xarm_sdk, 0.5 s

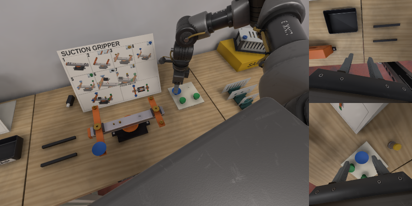R 485 -382 938, 0 1 -100, 76 -64 0, 66. L 460 379 1057, 0 0 -100, -47 -88 0, 43. Base. Head -30 56. Camera 112 -37 1516, 48 -28 -83, -50 -86 0
right.set_servo_cartesian([485.1, -382.4, 937.8, -179.7, -0.1, 49.9])
right.set_gripper_position(510)
left.set_servo_cartesian([459.8, 379.5, 1057.3, -179.9, 0.0, -27.9])
left.set_gripper_position(335)
base.move(0.0, 0.0, 0.0)
head.move(-30.2, 56.0)

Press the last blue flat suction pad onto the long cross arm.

right.set_servo_cartesian([489.5, -392.1, 932.8, -180.1, -0.3, 49.2])
left.set_servo_cartesian([460.1, 380.1, 1057.1, -179.9, 0.0, -27.9])
head.move(-30.1, 55.9)
